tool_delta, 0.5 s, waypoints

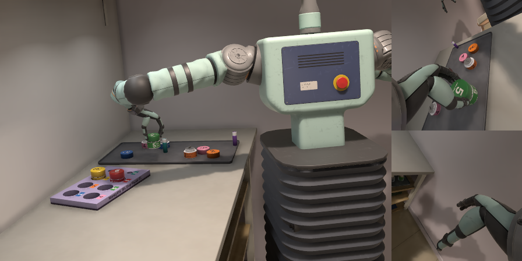R 458 380 1792, 0 100 0, -7 0 100, 81, tips 13 -10 103, 18 89 104, 3 90 105. L -192 438 1656, 0 100 0, -80 0 -60, 41, tips 12 -12 104, 20 -65 105, 4 -66 105. Base. Camera 544, -2 25 97, 100 8 0

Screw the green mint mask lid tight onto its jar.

R500501500500500500500t500500500m500500500 L541583489500501395485t505461486i498520495m500520493 B500500500
